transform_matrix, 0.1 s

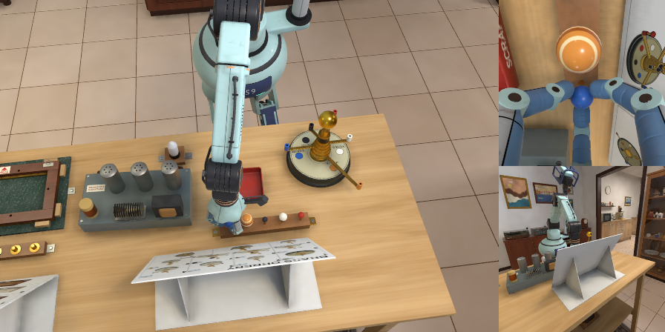R 544 -201 61, 0 -1 -100, 76 -65 0, 19, tips 0 -17 146, 15 8 146, -15 8 146. Base. Camera 1021 -271 1128, -51 14 -85, 26 96 0
matrix: 0.646 0.764 -0.002 0.544 0.764 -0.646 -0.006 -0.201 -0.006 0.002 -1.000 0.061; gripper: 0.019; thumb: 0.000 -0.017 0.146; index: 0.015 0.008 0.146; middle: -0.015 0.008 0.146
base: 0.000 0.000 0.000

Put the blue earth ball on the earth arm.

matrix: 0.646 0.764 -0.002 0.544 0.764 -0.646 -0.006 -0.200 -0.005 0.002 -1.000 0.067; gripper: 0.004; thumb: 0.000 -0.006 0.140; index: -0.001 0.000 0.137; middle: 0.000 -0.001 0.137
